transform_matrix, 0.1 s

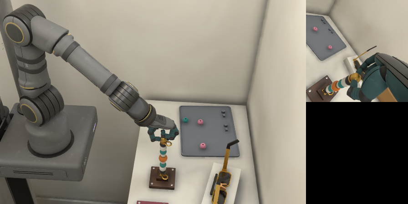R 428 -67 997, 0 0 -100, 98 18 0, 7, tips 14 26 90, 15 53 92, 5 37 53. Base. Camera 455 -868 1824, -6 76 -65, 100 7 0
matrix: -0.177 0.984 0.004 0.428 0.984 0.177 -0.003 -0.067 -0.004 0.003 -1.000 0.997; gripper: 0.007; thumb: 0.014 0.026 0.090; index: 0.015 0.053 0.092; middle: 0.005 0.037 0.053
base: 0.000 0.000 0.000

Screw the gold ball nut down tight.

matrix: -0.038 0.999 -0.005 0.427 0.999 0.038 -0.004 -0.066 -0.004 -0.005 -1.000 0.997; gripper: 0.000; thumb: 0.017 0.044 0.080; index: 0.019 0.034 0.080
